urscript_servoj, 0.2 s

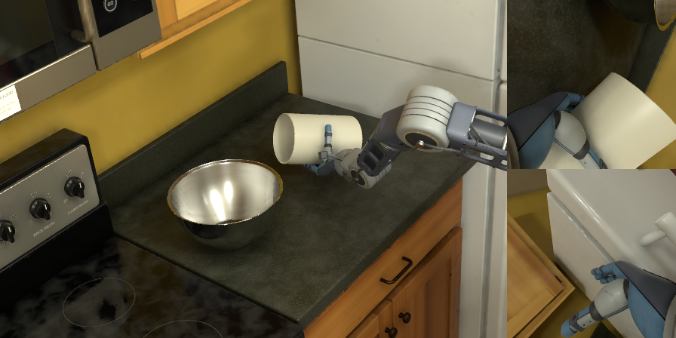R joints 13 -18 0 136 -3 -38 93, 631 -193 535, 88 45 13, 44 -89 9, 81, tips 13 -10 103, 18 89 104, 3 90 105, -11 90 102. L joints 27 66 34 91 -27 -33 148, 922 109 101, 84 -45 29, -37 -8 93, 81, tips -1 23 95, 19 -98 100, 2 -97 102, -12 -97 98. Torso joints 630. Camera -182 1481 1163, 59 -61 -53, -76 -64 -10
servoj([0.2216, -0.3100, 0.0048, 2.3797, -0.0547, -0.6646, 1.6276]) # right
rq_move(0) # right
set_thumb([0.013, -0.010, 0.103]) # right
set_index([0.018, 0.089, 0.104]) # right
set_middle([0.003, 0.090, 0.105]) # right
set_ring([-0.011, 0.090, 0.102]) # right
servoj([0.4708, 1.1592, 0.6005, 1.5806, -0.4701, -0.5735, 2.5851]) # left
rq_move(0) # left
set_thumb([-0.001, 0.023, 0.095]) # left
set_index([0.019, -0.098, 0.100]) # left
set_middle([0.002, -0.097, 0.102]) # left
set_ring([-0.012, -0.097, 0.098]) # left
set_torso([0.630])

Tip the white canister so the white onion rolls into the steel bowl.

servoj([0.5497, 1.1321, 0.7167, 1.6108, -0.4498, -0.5308, 2.6051]) # left
set_thumb([-0.002, 0.015, 0.100]) # left
set_index([0.018, -0.091, 0.104]) # left
set_middle([0.003, -0.084, 0.105]) # left
set_ring([-0.011, -0.083, 0.102]) # left
